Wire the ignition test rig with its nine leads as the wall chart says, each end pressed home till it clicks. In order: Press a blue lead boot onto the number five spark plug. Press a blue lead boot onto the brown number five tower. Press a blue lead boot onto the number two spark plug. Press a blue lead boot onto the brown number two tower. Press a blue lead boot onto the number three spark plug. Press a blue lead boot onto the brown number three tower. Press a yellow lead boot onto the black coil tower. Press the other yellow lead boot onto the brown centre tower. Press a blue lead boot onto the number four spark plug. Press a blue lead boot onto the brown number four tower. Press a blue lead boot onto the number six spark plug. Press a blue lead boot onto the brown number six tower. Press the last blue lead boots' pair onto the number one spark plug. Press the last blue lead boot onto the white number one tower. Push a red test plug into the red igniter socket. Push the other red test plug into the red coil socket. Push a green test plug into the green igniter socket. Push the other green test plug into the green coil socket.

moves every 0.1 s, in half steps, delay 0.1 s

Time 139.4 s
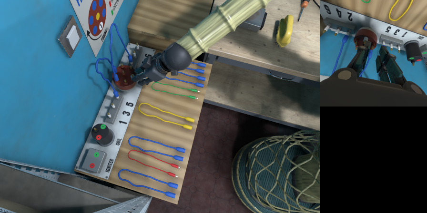C569 R488689358445582514471497404026e613581389

hold
R500502500
hold
hold
R501500498
R502502497
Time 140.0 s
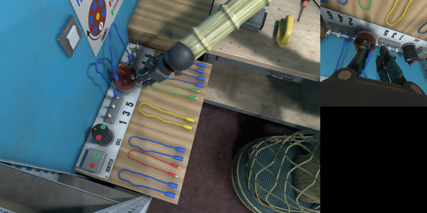C569 R490689358447584513471497404026e615580391

R501508491500502496500
R501516482499504490500
R504526470500508484500e472526488
R509534459499510478500e465532484
R515542448497512475500e460540478
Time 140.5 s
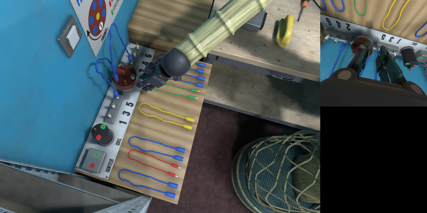C569 R491693353455588515467500406026e612583389

R523548435495510469500e456546473
R533550422495510462500e451554468
R542550411492508455500e448562466
R554548399490506452500e449568464
R561542392486504450500e452570464
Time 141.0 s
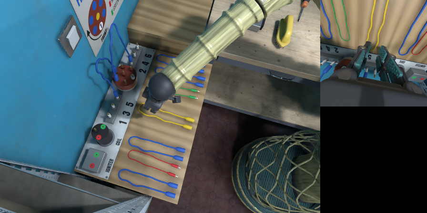C569 R499706333489599512459506409026e599596382

R567532389483500447500e453572462
R568520392479496445500e458574465
R568510396478494447500e463574468
R565500404478494452500e467570470
R558492416479492454500e472562469
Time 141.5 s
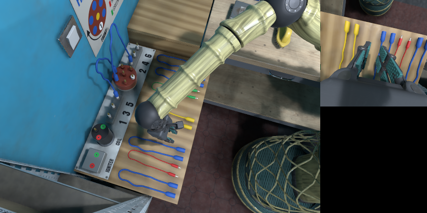C569 R517712301539592493466507406026e586617371

R549486431480492460500e477556472
R539486444480492467500e481548477
R529488459485494475500e488540486
R519490476490496485500
R510494487494498491500
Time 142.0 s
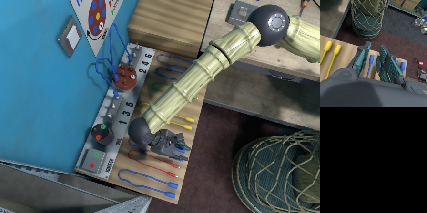C569 R526709288561577484473501404026e582627366

hold
hold
hold
R500530500501500498538
R498554499499500497500
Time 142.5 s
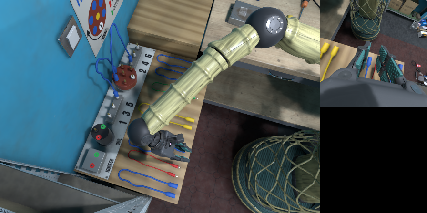C569 R527710287563575483474500404027e581630365

R498546499
R500516500
hold
hold
hold
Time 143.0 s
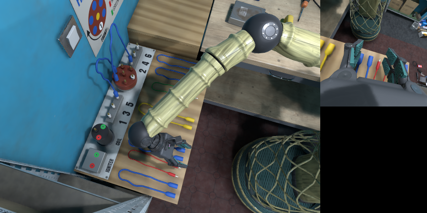C569 R527716287564575482474500404064e580634364

hold
hold
R498512499500500500464
R496526500
R494544499e494532494
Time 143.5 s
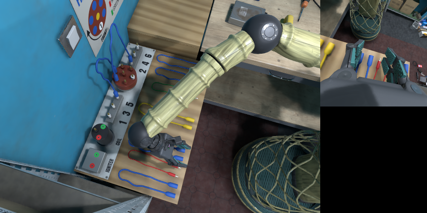C569 R526719287564575482474500404038e580635363

R495552497500502500500e494536494
R497546498e494534494
R498532499e498520496
R501516498
R503506499
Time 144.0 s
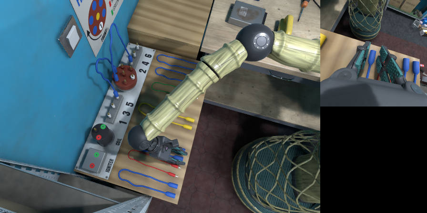C569 R525729286564574482473500404028e579642362

hold
hold
hold
R500500500500500500472
hold
hold
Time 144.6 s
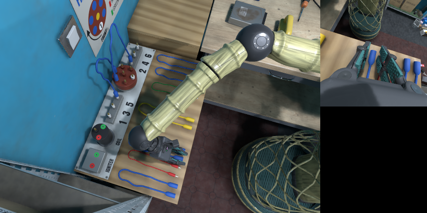C569 R525729286564575482473500404028e579642362

hold
R500494500
R500476500502500501500
R497454505503502507500
R487444522508504526500
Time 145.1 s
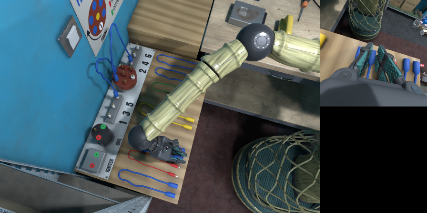C569 R525728287564575482473500404017e579641362

R475444541511504547500e534396556
R471448552516506561500e545382565
R468454556520506568500e553374556
R468458556521508569500e557372537
R470460554522508567500e560376517
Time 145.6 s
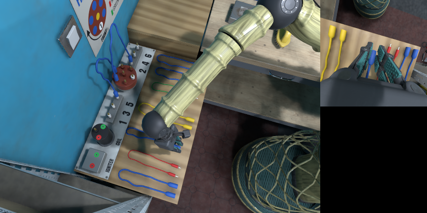C569 R519714297527596491468500405017e588614374

R468464556522506567500e558378493
R467466555525506567500e557380464
R466470552525508567500e551386435
R467472550526508565500e544400408
R461480549526512558500e526428392
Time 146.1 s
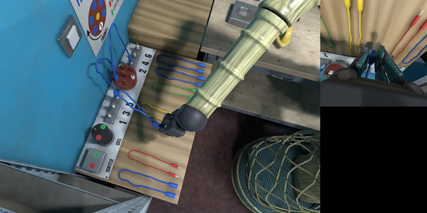C569 R511705312467593514462500408017e603583370

R453488546526518553500e503468392
R438500540524526545500
R426512533520534536500
R418518527516538524500
R415520521513536517500e447574437
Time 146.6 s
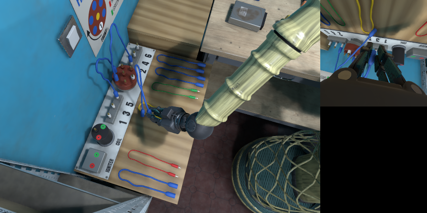C569 R497703325438566542445500417017e601577345

R418516520508528510500e452574464
R422512520502520504500e462566486
R426506521497510498500
R428504519492504493500
R430502518492502490500
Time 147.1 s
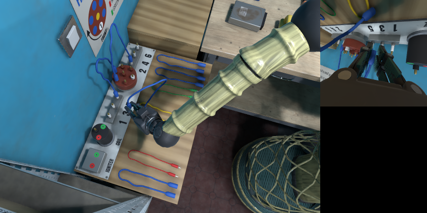C569 R476706331445560558428500431017e590595338

R433504518492500490500e475554529
R443502517492500493500
R457502513493500496500
R475500506
hold
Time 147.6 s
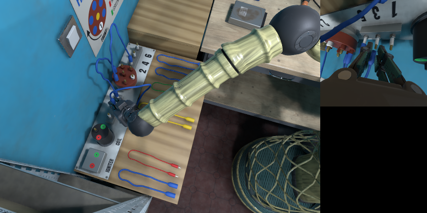C569 R460707336450568553427500432017e585607344

R498498499500500500500
hold
hold
hold
hold
